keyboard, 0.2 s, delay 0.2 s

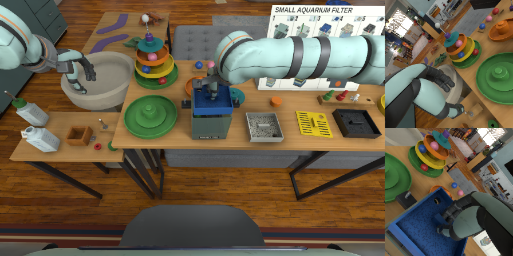R 60 380 372, -1 100 -4, -11 4 99, 7, tips 14 29 105, 20 49 105, 6 47 105. L -271 315 346, 0 100 0, -5 0 -100, 34, tips 12 -16 104, 20 -63 106, 5 -63 106. Base. Head 0 54. Camera 544, 0 83 55, 100 0 0

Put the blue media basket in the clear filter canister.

R> f5 x7 L> x1
